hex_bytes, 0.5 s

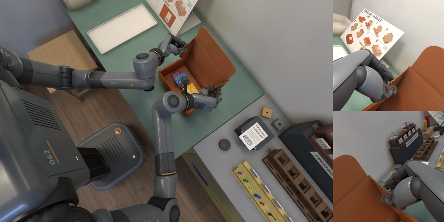R 224 620 239, 49 50 71, 83 -2 -56, 5, tips 18 38 124, 25 62 127, 6 58 124, -13 53 120. L 108 620 424, 85 50 15, 17 1 -99, 4, tips 19 -33 123, 24 -55 126, 6 -52 124, -13 -50 119. Base. Camera 1595, 5 97 23, 100 -6 0

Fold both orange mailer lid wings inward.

80880080380080080098B7F17198008128E17E88008E37FC7EB8EC80E7FE8047FD8008008009507F28C38068226B37C48006FF8047ED71880E800800800
